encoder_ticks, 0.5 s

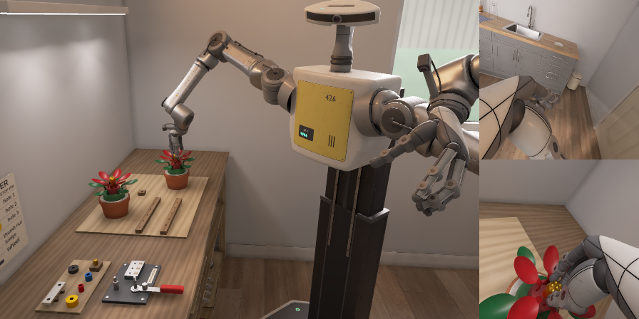R joints 65 114 -116 101 -119 51 -58, 246 -733 174, -1 4 -100, -20 -98 -4, 15, tips 16 34 136, 26 66 136, 6 65 137, -9 28 97. L joints 1 75 48 130 -114 100 -72, 457 451 547, 68 -37 -63, -37 -92 13, 104, tips 9 10 133, 25 -112 135, 6 -113 135, -11 -113 131. Torso joints 832. Base. Camera 986 729 785, -56 -74 -37, -80 60 2
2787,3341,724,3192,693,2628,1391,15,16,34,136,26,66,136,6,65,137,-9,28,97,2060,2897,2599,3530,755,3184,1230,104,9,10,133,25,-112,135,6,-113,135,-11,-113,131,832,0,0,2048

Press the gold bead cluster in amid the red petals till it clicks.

2777,3321,716,3180,690,2614,1407,1,20,58,127,23,60,134,6,52,132,-9,29,86,2063,2901,2594,3529,755,3184,1233,104,9,10,133,25,-112,135,6,-113,135,-11,-113,131,831,0,0,2048
